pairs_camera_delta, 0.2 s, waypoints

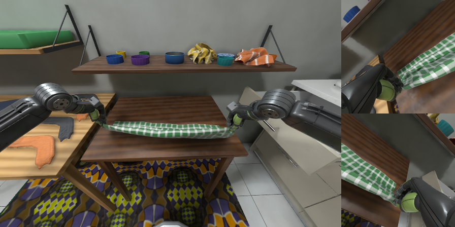R 273 65 512, 0 79 61, 3 -61 79, 0, tips 16 43 125, 22 56 125, 5 58 125, -13 52 122, -27 54 109. L -321 43 535, 0 79 61, -4 61 -79, 0, tips 12 -44 122, 21 -51 126, 4 -52 125, -12 -47 122, -27 -49 109. Base. Head 0 38. Camera 1244, 0 -79 -62

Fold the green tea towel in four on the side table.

R: position x=+0 y=-19 z=-11 rotation rx=+0.0 ry=-0.4 rz=-0.4 thumb thumb_x=+4 thumb_y=+32 thumb_z=-17 index index_x=-1 index_y=-15 index_z=-7 middle middle_x=+0 middle_y=-9 middle_z=-4 ring ring_x=+0 ring_y=+0 ring_z=+0 little little_x=+0 little_y=+0 little_z=+0 | L: position x=+1 y=-14 z=-16 rotation rx=-0.1 ry=-0.4 rz=-0.3 thumb thumb_x=+6 thumb_y=-27 thumb_z=-14 index index_x=-2 index_y=+18 index_z=-8 middle middle_x=+1 middle_y=+9 middle_z=-4 ring ring_x=+0 ring_y=-1 ring_z=+0 little little_x=+0 little_y=-1 little_z=+0 | head pan=+0.0 tilt=-0.1
